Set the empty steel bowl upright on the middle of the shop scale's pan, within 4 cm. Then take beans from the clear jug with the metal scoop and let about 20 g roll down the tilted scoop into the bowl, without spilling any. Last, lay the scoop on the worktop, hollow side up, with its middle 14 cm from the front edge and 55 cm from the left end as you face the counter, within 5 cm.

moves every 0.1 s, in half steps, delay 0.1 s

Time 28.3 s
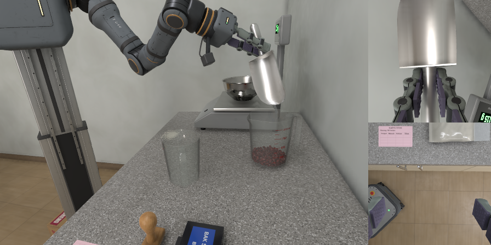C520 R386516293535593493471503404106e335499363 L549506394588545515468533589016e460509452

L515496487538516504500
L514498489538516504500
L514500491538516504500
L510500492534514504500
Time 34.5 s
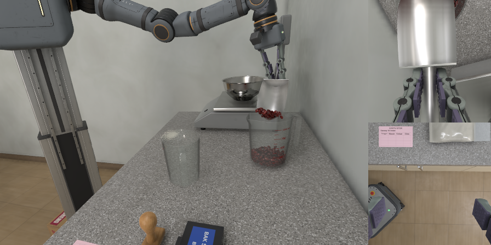C520 R386516293535593493471504404106e335499363 L568528415520597489423523559016e485481462

L488510537465480514500
L486512537465480514500
L485512533470482511500
L489508527476486509500
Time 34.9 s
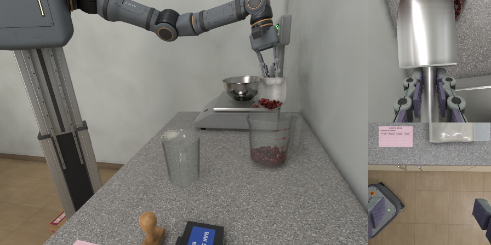C520 R387516293535593493471504404106e335499363 L567530421514594471414527543016e485480476

L491504514484492507500
L492500506
hold
hold
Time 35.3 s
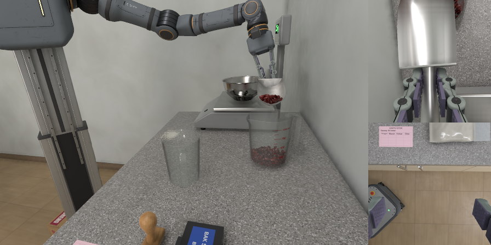C520 R386516293535593493471503404106e335499363 L566532424512592463411527537016e485479480

hold
hold
hold
L494496502
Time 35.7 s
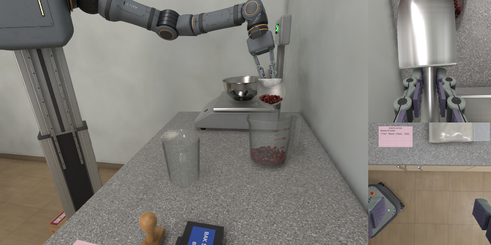C520 R386516293535593493471503404106e335499363 L566532424512592463411527537016e485479480

L492498502
hold
hold
hold
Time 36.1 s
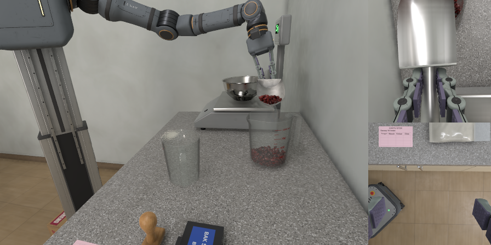C520 R386516293535593493471503404106e335499363 L566532424512592463411527537016e485480481

L493486522502502500500
L492478542506504502500
L491466566510508504500
L492460582512508505500
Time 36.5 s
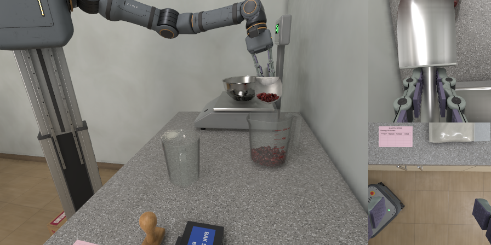C520 R387516292535593493471504404106e335499363 L565529430511593466412525540016e485476485

L496458590512510505500
L498460592512510505500
L502460592512510505500
L504460592514508505500
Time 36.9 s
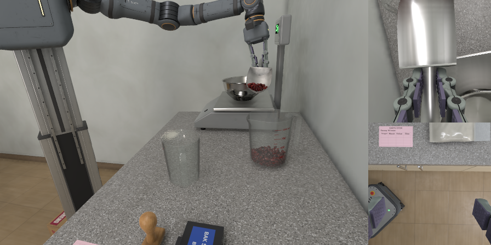C520 R386516293535593493471503404106e335499363 L566522446506596473414518547016e486468491

L508462592514508505500
L510462592514508505500
L512464590514506503500
L514466587518502501500
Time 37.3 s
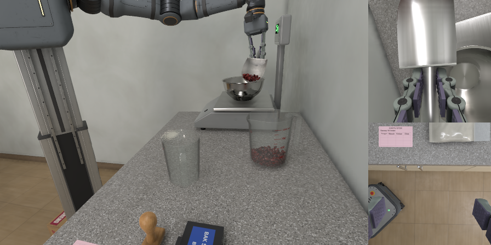C520 R386516293535593493471503404106e335499363 L569516463501598481416511553016e488465489

L516470583526498497500
L516470579532494495500
L513472575536492492500
L509472572536490492500
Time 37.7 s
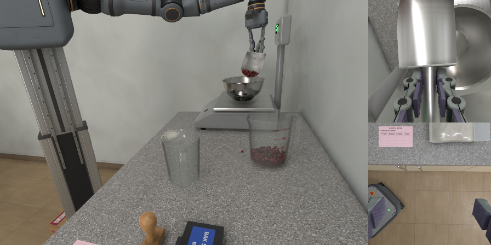C520 R387516293535593493471503404106e335499363 L573511477504600498415504552016e490462484

L507478564536490492500
L505484556536490492500
L500492544538490492500
L498494534538492492500
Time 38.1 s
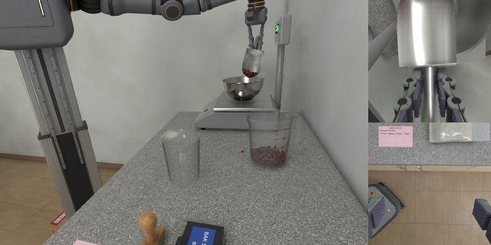C520 R386516293535593493471503404106e335499363 L575508488507598521412497546016e490462483

L493500522538494492500
L491502512536498492500
L488504503536502490500
L488502495534506490500
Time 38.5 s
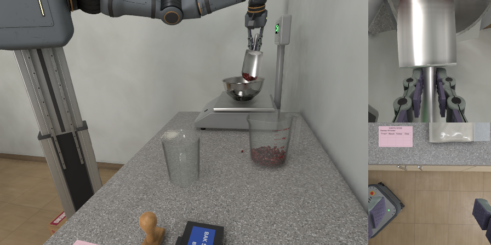C520 R387516293535593493471503404106e335499363 L575509491512589543410491543016e489466484

L486500491528508493500
L488498491522506493500
L490498494512504495500
hold
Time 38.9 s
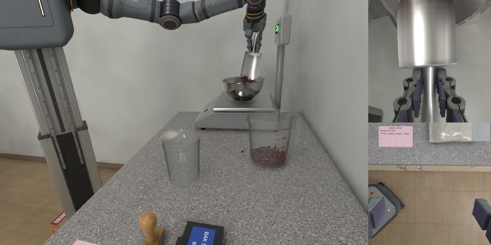C520 R386516293535593493471503404106e335499363 L574510489518581556412488545016e487470486

hold
L494496502500500500500
hold
hold
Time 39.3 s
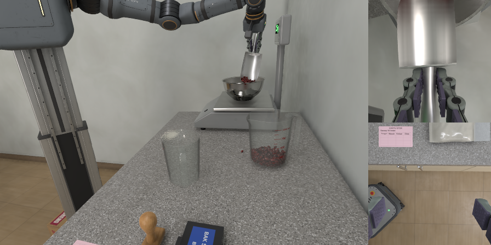C520 R387516293535593493471503404106e335499363 L574510489518581556412488545016e487470486

L490492494508504498500
L485488487516508493500
L481486479524514491500
L479484475528516489500
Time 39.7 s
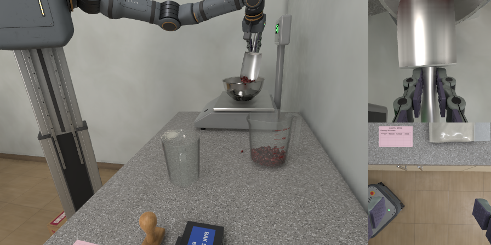C520 R387516293535593493471503404106e335499363 L573509486523575562413487548016e486471488

L477486473526516489500
L479490475524516489500
L479492477522516489500
L479494477520516489500
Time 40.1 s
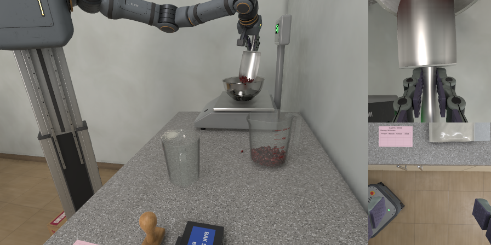C520 R386516293535593493471503404106e335499363 L570507481536562570418485555016e485473492

L479494477520516489500
L477494479520518489500
L477496479520518489500
L475496479520518489500
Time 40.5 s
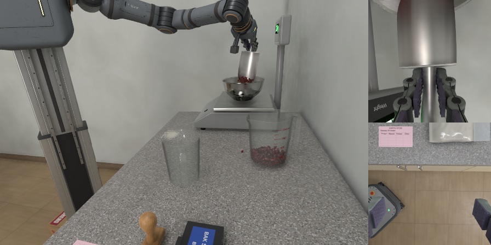C520 R387516293535593493471503404106e335499363 L567507477548550572424483562016e483473495

L475498481518518489500
L475498481517518487500
L475498483517518487500
L473500485517518487500
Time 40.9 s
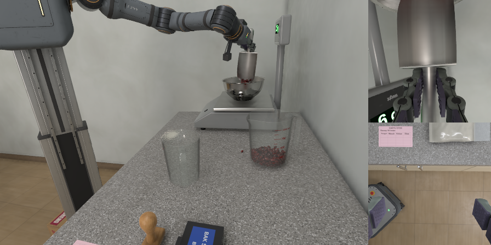C520 R386516293535593493471503404106e335499363 L563507472560538571430482569016e482474498

L471502485517518487500
L469504487517518485500
L469504487515518485500
L469504489515518485500
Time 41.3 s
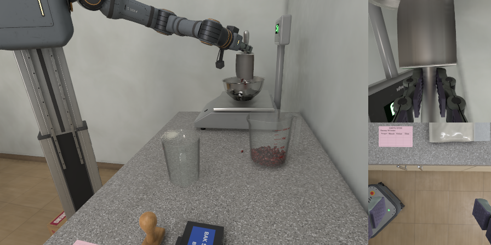C520 R386516293535593493471503404106e335499363 L559508469571524567437480575016e480475501

L467504489515518485500
L466506492515518483500
L470506493513516485500
L476504497509514488500
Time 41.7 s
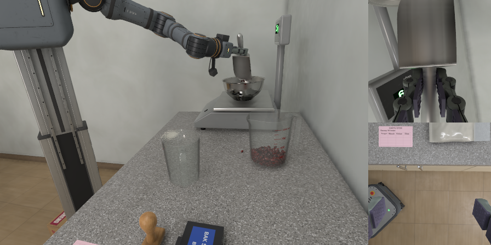C520 R386516293535593493471503404106e335499363 L553510467580511559444478580016e477477504

L484500499506508494500
hold
hold
hold
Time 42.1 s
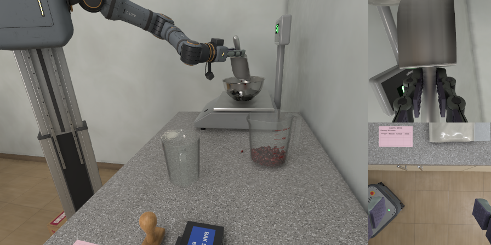C520 R386516293535593493471503404106e335499363 L552511466582507557446478581016e476478505

L496496504
hold
hold
L506488506496494504500
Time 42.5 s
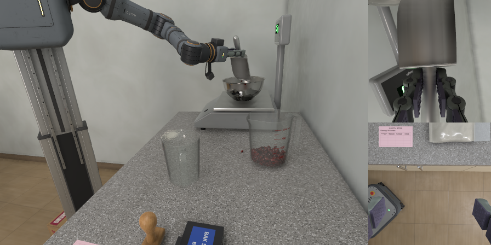C520 R387516293535593493471503404106e335499363 L552511466582507557446478581016e477478505

L516478507490488510500
L530466509485480517500
L536458506481474519500
L538454506477472521500
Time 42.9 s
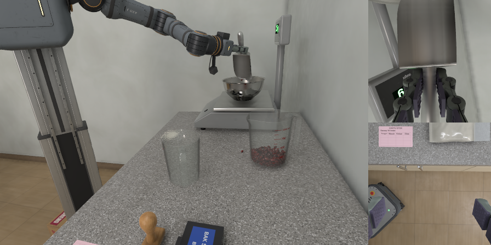C520 R386516293535593493471503404106e335499363 L557506468574519565439479576016e480474502

L534452504475474521500
L528454495475480517500
L521458481473486513500
L512466451470500507500
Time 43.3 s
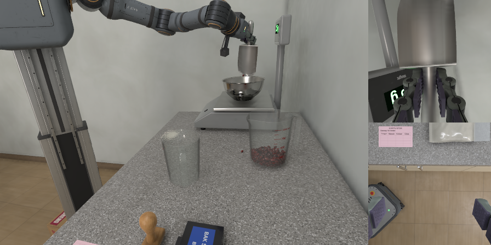C520 R387516293535593493471503404106e335499363 L564499466560539570431483570016e483477494

L505472426468514501500
L496480408466522500500
L490488402464524500500
L484496403462522504500
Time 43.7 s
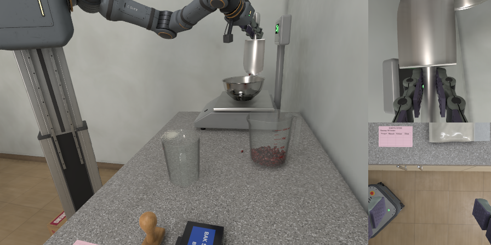C520 R386516293535593493471503404106e335499363 L564495451565554553438497579016e483479488

L475506401462522506500
L464518404462520510500
L452528406463518514500
L438538413463514520500
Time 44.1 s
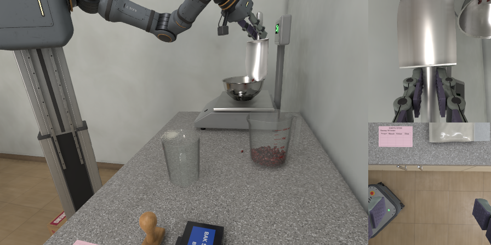C520 R387516293535593493471503404106e335499363 L559498433567567531448513584016e483482484

L426548419463512524500
L415554426465510528500
L405558434469508531500
L397560443471508533500
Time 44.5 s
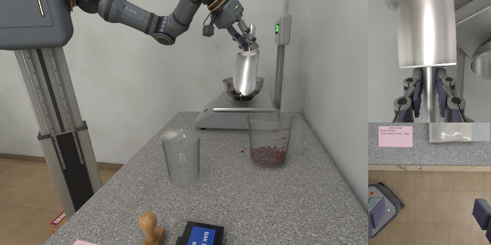C520 R386516293535593493471503404106e335499363 L545508418557582510451523584016e482485484

L392558449474506535500
L386556457474506537500
L382552461476506539500
L378550467478506539500
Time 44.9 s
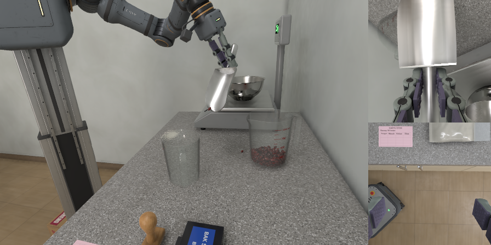C520 R386516293535593493471504404106e335499363 L526518409538592494449526582016e480486488

L377546472480506541500
L377544476480506541500
L377544480482506541500
L377548486482506543500
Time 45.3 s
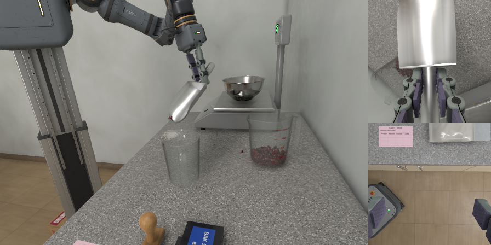C520 R386516293535593493471503404106e335499363 L504527404514597481446523581016e479484493

L381552491484504543500
L392566501484500543500
L404580506486496543500
L427598515488492539500
